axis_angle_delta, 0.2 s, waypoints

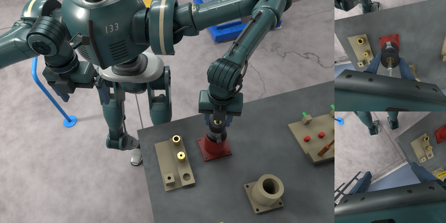R 351 33 300, 0 0 -100, 0 100 0, 110. L 320 397 177, -1 1 -100, 3 100 1, 49. Base. Camera 709 359 810, -54 -16 -83, -14 99 -9

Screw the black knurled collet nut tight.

right position: 0.0 0.0 0.0
left position: 0.0 -0.1 0.0; rotation: -0.02 -0.01 -1.00 28.5; gripper: 3.7
base: 0.1 0.0 0.0
